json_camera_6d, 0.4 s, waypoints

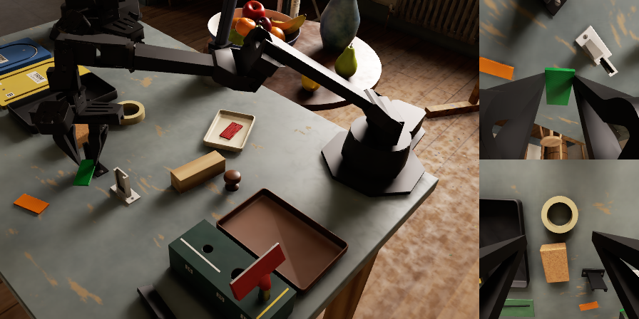R -258 -209 985, -2 73 68, 79 43 -44, 66. L -277 1 826, 0 88 48, 100 2 -4, 27. Camera 641, 5 -76 -65
{"right": {"position": [-0.258, -0.209, 0.985], "rotation": [0.616, -0.528, 0.584, 0.787, 0.432, -0.440], "gripper": 0.066}, "left": {"position": [-0.277, 0.001, 0.826], "rotation": [0.043, -0.476, 0.878, 0.999, 0.022, -0.037], "gripper": 0.027}}

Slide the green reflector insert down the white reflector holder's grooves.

{"right": {"position": [-0.258, -0.208, 0.985], "rotation": [0.617, -0.528, 0.584, 0.787, 0.431, -0.441], "gripper": 0.066}, "left": {"position": [-0.253, -0.030, 0.821], "rotation": [0.269, -0.530, 0.805, 0.963, 0.177, -0.205], "gripper": 0.026}}
